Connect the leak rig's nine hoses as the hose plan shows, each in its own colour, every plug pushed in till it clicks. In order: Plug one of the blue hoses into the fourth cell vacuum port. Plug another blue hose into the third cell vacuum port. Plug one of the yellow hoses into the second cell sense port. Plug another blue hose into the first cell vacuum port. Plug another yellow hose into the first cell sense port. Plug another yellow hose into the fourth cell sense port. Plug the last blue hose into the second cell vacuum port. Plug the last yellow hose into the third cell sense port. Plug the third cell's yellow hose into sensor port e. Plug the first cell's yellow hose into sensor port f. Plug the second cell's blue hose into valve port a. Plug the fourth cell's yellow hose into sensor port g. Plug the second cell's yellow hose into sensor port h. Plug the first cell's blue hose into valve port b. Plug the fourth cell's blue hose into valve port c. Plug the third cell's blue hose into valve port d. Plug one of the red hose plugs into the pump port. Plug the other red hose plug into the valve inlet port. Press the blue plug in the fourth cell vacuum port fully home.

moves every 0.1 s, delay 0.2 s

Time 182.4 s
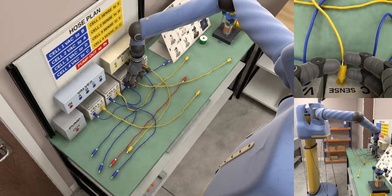C556 R486821493494599491440490421006t500483658i515509661m485515660e588687501

Rt500510495i500491495m500492496
R498498501t500515491i500486492m500487493
R497497502499499499500t500517490i500485491m500486493
R495497503m500486492
R493497504t500517490i500485491m500486492
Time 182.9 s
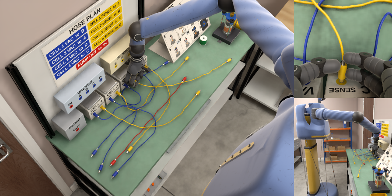C556 R486821493495599491440490421005t500484658i515509661m485515660e588687501

R494498504
R493498505
R493498504
hold
hold
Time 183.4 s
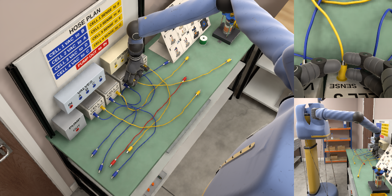C556 R484821494495599490441490420004t500485658i515509661m485515660e586687500

R498497500m500485492
R500497499t500513492i500489493m500488494
Rt500504497i500499497m500496497
R500496498t500496500i500508499m500503500
R504486495t500494501i500510499m500505500
